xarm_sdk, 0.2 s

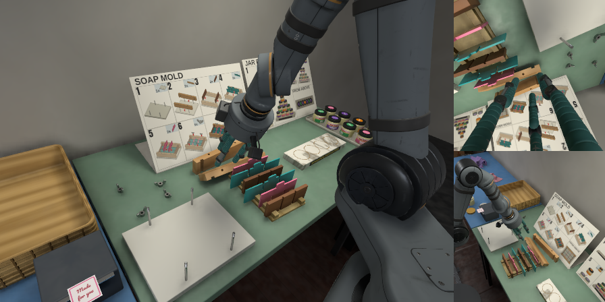R 528 -188 127, 42 -11 -90, -12 98 -17, 48. Base. Camera 163 255 539, 52 -64 -57, -74 -67 8
arm.set_servo_cartesian([528.2, -188.2, 126.8, -169.2, 23.4, -168.4])
arm.set_gripper_position(317)
base.move(0.0, 0.0, 0.0)

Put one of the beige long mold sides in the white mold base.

arm.set_servo_cartesian([526.1, -186.3, 126.8, -164.7, 23.4, -158.1])
